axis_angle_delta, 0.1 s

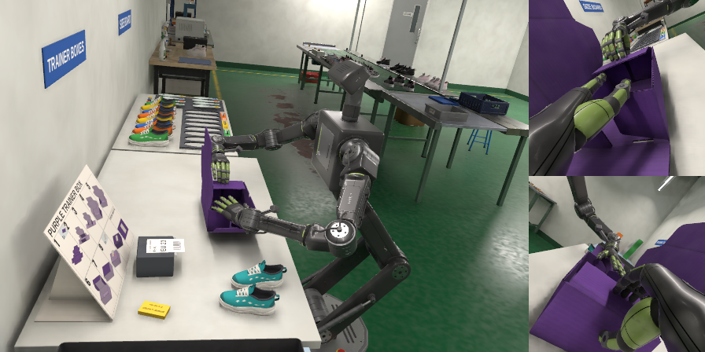R 458 -125 91, -5 59 -81, -6 80 59, 57, tips 15 10 124, 21 81 125, 4 83 125, -12 82 121, -28 83 109. L 426 117 37, -3 -50 -87, -41 80 -44, 48, tips 67 -88 85, 34 -146 93, 6 -157 98, -23 -148 93, -49 -123 83. Base. Camera 637 1528 839, -19 -90 -39, -98 15 12

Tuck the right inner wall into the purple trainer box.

right position: 0.0 0.6 -0.7; rotation: -1.00 -0.07 0.00 9.2; gripper: 5.5; thumb: 0.0 0.4 0.0; index: 0.0 -0.1 0.0; middle: 0.0 0.2 0.0; ring: -0.1 -0.2 0.0; little: 0.0 -0.1 0.0
left position: -0.2 0.1 -0.7; rotation: 0.44 0.90 -0.01 1.0; gripper: 5.1; thumb: 0.0 0.2 0.3; index: 0.0 0.0 0.0; middle: 0.0 0.0 0.0; ring: 0.0 0.0 0.0; little: -0.1 0.3 0.3
base: 0.0 0.0 0.0
